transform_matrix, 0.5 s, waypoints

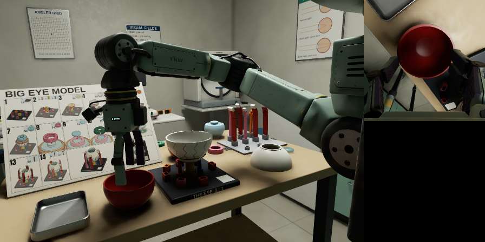R 425 411 86, 1 0 -100, 94 -34 1, 89. Base. Camera -59 412 282, 95 -25 -20, -26 -96 -4
matrix: 0.344 0.939 0.006 0.425 0.939 -0.344 -0.005 0.411 -0.003 0.007 -1.000 0.086; gripper: 0.089
base: 0.000 0.000 0.000

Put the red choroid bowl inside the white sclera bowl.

matrix: 0.350 0.937 0.004 0.425 0.937 -0.350 0.004 0.414 0.005 0.002 -1.000 0.083; gripper: 0.120
